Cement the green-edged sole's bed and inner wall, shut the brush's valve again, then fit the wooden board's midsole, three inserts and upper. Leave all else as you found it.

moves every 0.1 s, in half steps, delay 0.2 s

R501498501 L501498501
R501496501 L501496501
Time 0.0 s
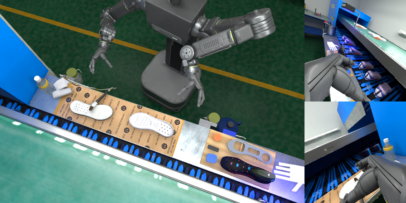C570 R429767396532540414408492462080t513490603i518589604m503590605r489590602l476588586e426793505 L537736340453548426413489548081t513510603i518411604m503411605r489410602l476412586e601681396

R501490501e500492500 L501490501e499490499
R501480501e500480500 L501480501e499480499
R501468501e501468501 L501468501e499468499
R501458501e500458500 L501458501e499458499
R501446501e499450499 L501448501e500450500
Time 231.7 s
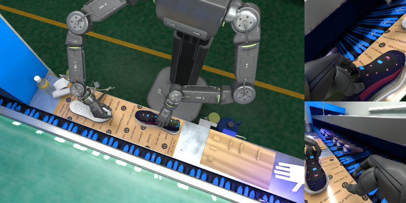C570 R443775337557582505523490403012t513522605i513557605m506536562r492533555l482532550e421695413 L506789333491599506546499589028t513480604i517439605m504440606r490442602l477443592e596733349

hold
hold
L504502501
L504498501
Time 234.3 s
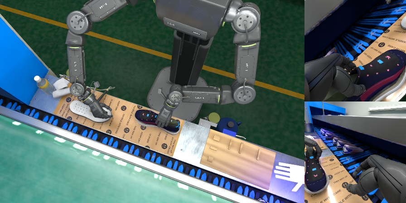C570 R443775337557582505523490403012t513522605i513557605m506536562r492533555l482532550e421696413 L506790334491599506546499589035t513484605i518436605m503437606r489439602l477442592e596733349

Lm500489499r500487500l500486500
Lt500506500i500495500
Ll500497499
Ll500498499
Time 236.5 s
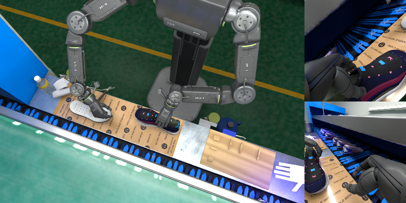C570 R443775337557582505523490403012t513522605i513557605m506536562r492533555l482532550e421695413 L506790333491599506546499589038t513489605i518438605m503437605r489437602l477436591e596733349

Lt500495499i500502499m501500500
Lt501485498i500507498m501502499
Lt502477495i500511497m500504498r501504499
L501496501t502475494i499512497m500506498r501505498
L501492501t501476494i499514497m500508498l500501500
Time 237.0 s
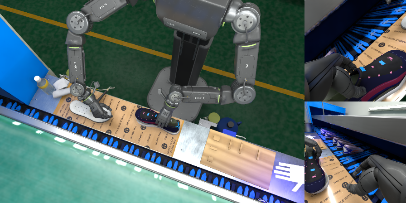C570 R443775337557582505523490403012t513522605i513557605m506536562r492533555l482532550e421695413 L506790333491599506546499589035t513488604i518440605m504440605r489442603l477442591e596733349

L501490499500498500500l500502500
L500490497499496501500t502476494i500514497m500508498l500503500
L500492497499494501500t502475494i500514496m500508498l500503500
L501496499i500515496m500508498l500503500
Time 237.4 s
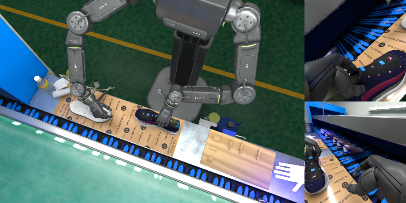C570 R443775337557582505523490403012t513522605i513557605m506536562r492533555l482532550e421696413 L506789333491599506546499589030t513485604i517442605m503442605r490443602l477444591e596733349

L503500500
L501504501
L501506501
L503508503
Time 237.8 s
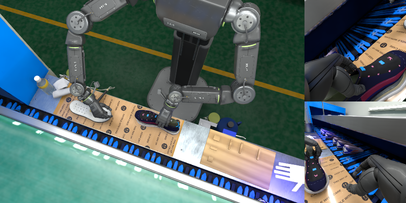C570 R443775337557582505523490403012t513522605i513557605m506536562r492533555l482532550e421695413 L506789333490599505544499590029t513484604i518443605m503443605r490444602l477446592e596733349

L503510503
hold
L503506503
L503500503
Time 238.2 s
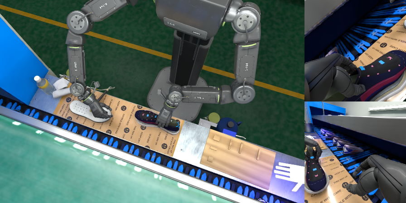C570 R443775338557582505524490403012t513522605i513557605m506536562r492533555l482532550e421695413 L506790333490599505544500590028t513484604i518443605m503443605r490445601l477447592e596733349

L503498503
hold
hold
hold
Lt500481495i499511497m501505498r500501500l501501500
